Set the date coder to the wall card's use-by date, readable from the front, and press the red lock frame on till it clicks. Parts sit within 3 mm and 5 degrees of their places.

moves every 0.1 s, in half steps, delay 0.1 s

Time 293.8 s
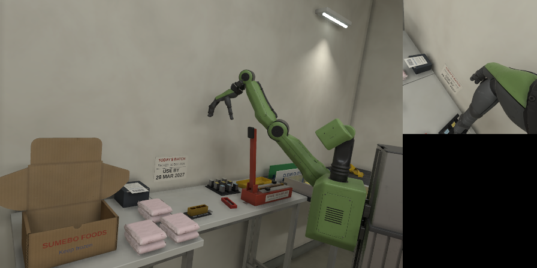C507 R528514572500600500411500546096t515488623i521606624m504606625r487607622e595522552

hold
Rm500498500
Ri498500500m500481499r500489501
Ri496500500m500456485r500458494
Ri495500500m502445462r502437467
Rm502459456r503449447
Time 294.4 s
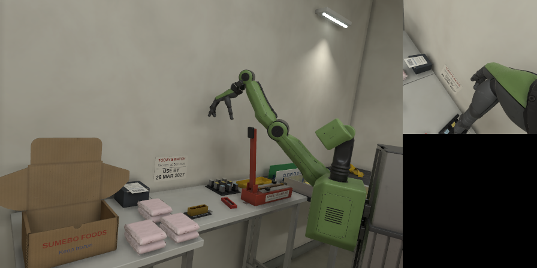C507 R528514572500600500411500546080t515488623i517606624m504561609r488563614e595522552

Ri498500500m502482469r502478457
Rr501496479
Rm500499494r500499493
Rt500501500i500499500m500500495r500500495
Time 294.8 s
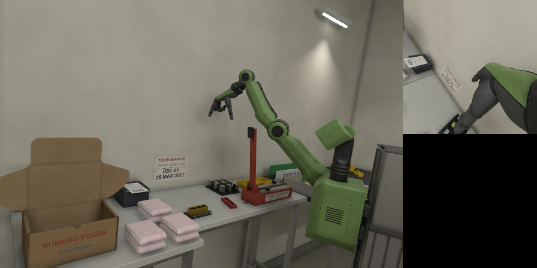C507 R528514572500600500411500546071t515488623i516605624m506543579r490540571e595522552

R503490497502500501500t500509501i500491501
R509476493504498505500t500513501i500489501
R515458487509496510500t500515501i500485501
R520446484511494511500t500513500i500486500
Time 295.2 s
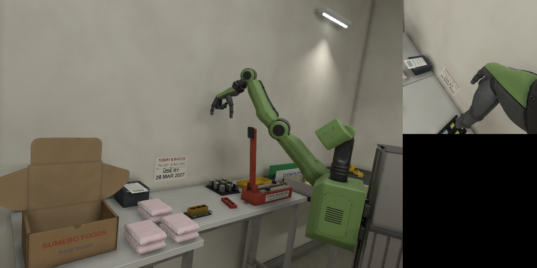C507 R530509571496600503411495545053t515500624i516593625m506544574r490540566e597520551

R525434479514492515500t500513500i500487500
R530426475515492519500t500514500i500488500
R532422474516492520500t500513500i500488500
R535422476518492520500t500510500i500488500
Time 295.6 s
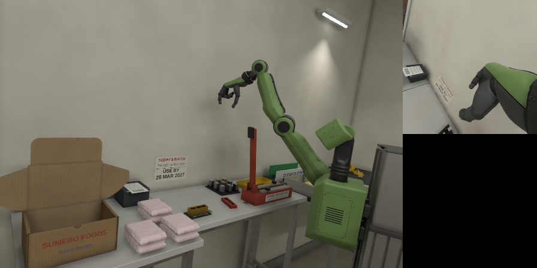C507 R536494566483598513410479538028t515517624i516576625m506544574r490540566e602514548

R533430476517492518500t500509500i500495500
R530440479515494517500t500502500i500496500
R521456486512496513500t500503500i499498500
R514470490507496511500t500503499i500495499
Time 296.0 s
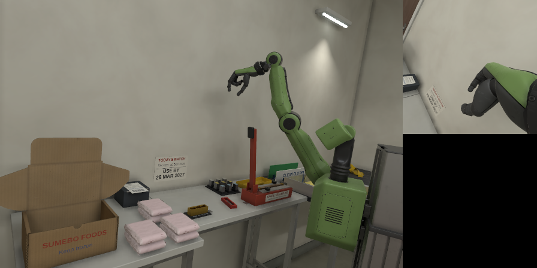C507 R541480562470593523412464531018t515523624i516570625m506543574r490540566e606511545

R509482493504498505500t501515496i501484496m500500498r500500497
Rt500505499i500494499m501500500r500500499
Rt501512497i501489497m500500498r500500498
R500502500500500500500t499492502i499509502m500500501r500500502
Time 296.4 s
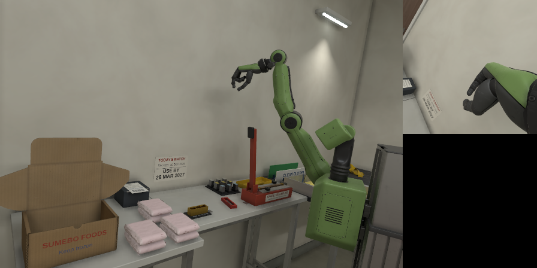C507 R543478561468591524413461529003t516533622i516559623m507543573r490540565e606510545

Ri499509502
Rm500500502
hold
B500500502
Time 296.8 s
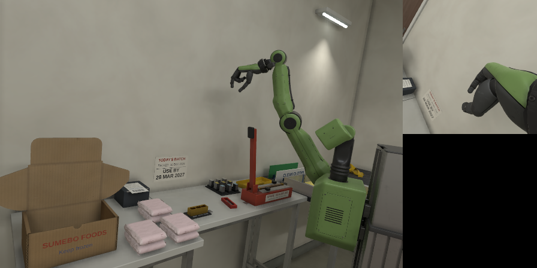C507 R543478562468591524413461529015t515525624i515568625m506543574r490540566e606510545

B500500508
B500500516
B500500525
R498500499 B500500532
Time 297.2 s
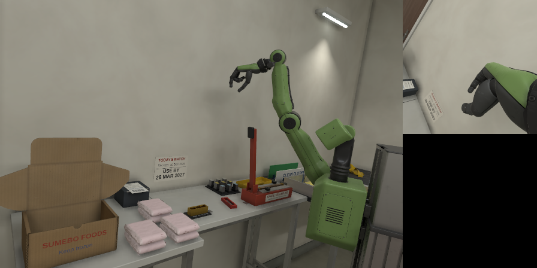C507 R540478557467591523411461526016t515525624i515568625m506543574r490540566e603510543

B500500539
R499498498 B500500546
B500500553
R499500496 B500500559
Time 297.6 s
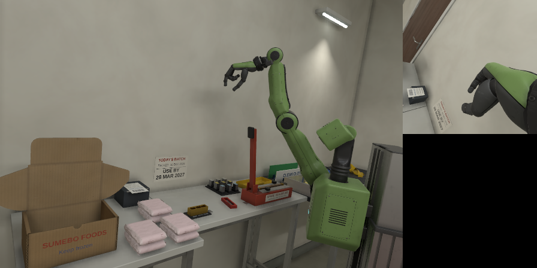C507 R532478544464591519409461516016t515525624i515568625m506543574r490540566e599510538

B500500564
B500500568
B500500573
B500500577
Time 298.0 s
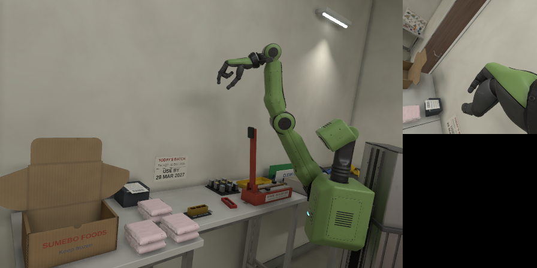C507 R523478515461592511408461495016t515525624i515568625m506543574r490540566e589510523

B500500580
B500500582
B500500583
B500500583
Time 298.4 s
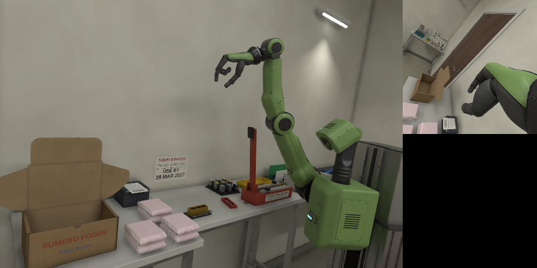C507 R520478487460592502411461475016t515525624i515568625m506543574r490540566e583510511

B500500584
B500500583
B500500582
B500500579
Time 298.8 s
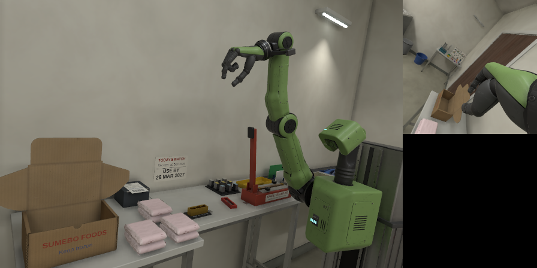C507 R526478450461592491421461452016t515525624i515568625m506543574r490540566e580510489

B500500575
B500500571
B500500567
B500500562
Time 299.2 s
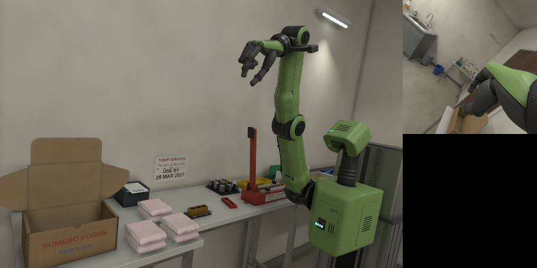C507 R538478423464592483434461436016t515525624i515568625m506543574r490540566e582510473

B500500556
B500500550
B500500543
R501500502 B500500535
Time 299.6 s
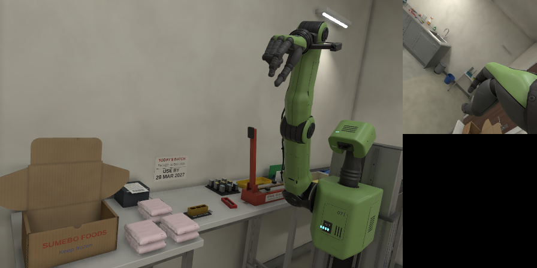C507 R549478406467591477445461426016t515525624i515568625m506543574r490540566e585510462

R499500502 B500500528
B500500521
B500500513
R499500502
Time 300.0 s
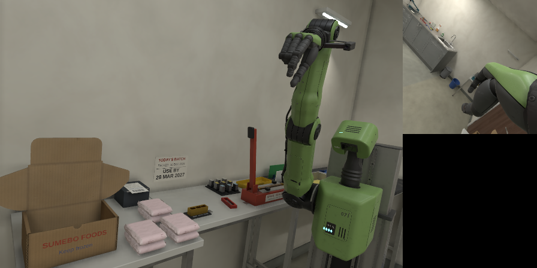C507 R554478400468591475450461423016t515525624i515568625m506543574r490540566e586510457

B505500501
B513500500
B522500499
R495504491 B531500499
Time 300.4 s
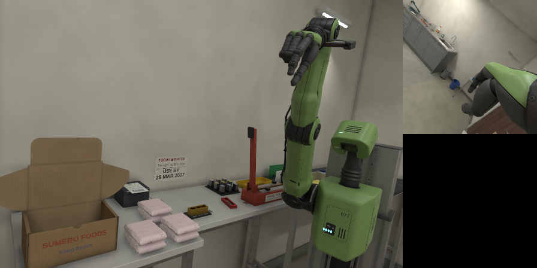C507 R551478397468591475450461423016t515525624i515568625m506543574r490540566e583510453

B540500500
B547500500
B554500500
B560500500
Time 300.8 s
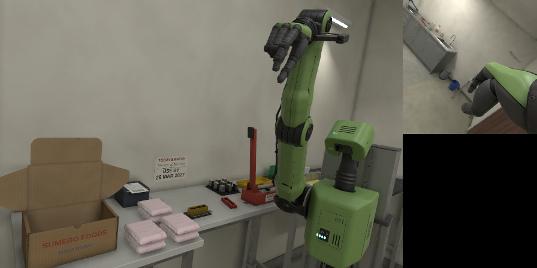C507 R538478382468591475450461423016t515525624i515568625m506543574r490540566e570510439

B564500500
B567500499
B569500499
R500500500 B570500499
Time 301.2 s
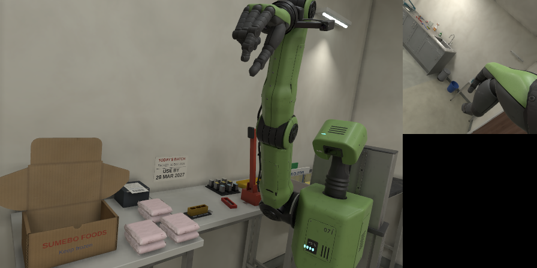C507 R519478360468591475450461423016t515525624i515568625m506543574r490540566e551510418

B569500500
B567500500
B565500500
B560500500
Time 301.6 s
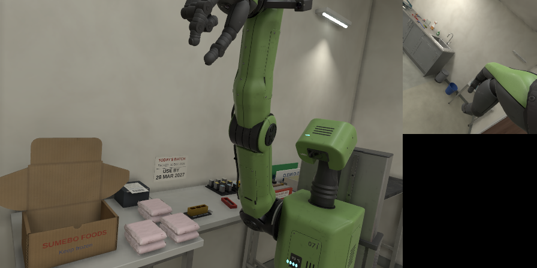C507 R499478338468592475450461423016t515525624i515568625m506543574r490540566e531510396

B555500500
B548500500
B541500500
B533500500
